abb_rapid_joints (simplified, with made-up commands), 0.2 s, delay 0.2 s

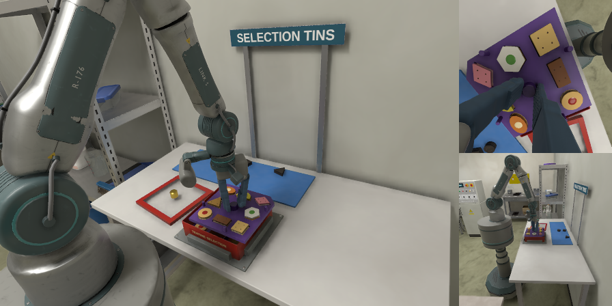R joints 24 30 132 -1 18 -56, 389 -163 100, 0 0 -100, -53 85 0, 23. Torso joints 231. Base. Camera -177 -444 611, 80 37 -48, 36 -93 -11
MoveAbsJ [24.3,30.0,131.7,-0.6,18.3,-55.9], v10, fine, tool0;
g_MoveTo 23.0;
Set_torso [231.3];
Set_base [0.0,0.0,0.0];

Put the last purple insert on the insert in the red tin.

MoveAbsJ [23.4,30.0,132.0,-0.6,18.0,-54.9], v20, fine, tool0;
g_MoveTo 18.1;
Set_base [-0.1,0.3,0.0];
